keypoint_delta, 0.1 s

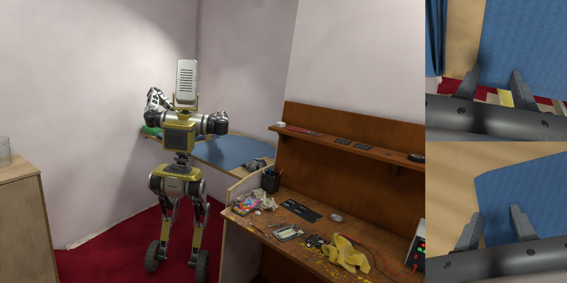R 68 645 2152, 12 82 56, 98 0 -22, 45. L -177 653 1758, 0 100 0, 72 0 -70, 45. Base. Camera 1492, 2 32 95, 100 -6 0

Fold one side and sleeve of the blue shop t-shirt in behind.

R499507498501498503501497503 L500501500502500497496500503
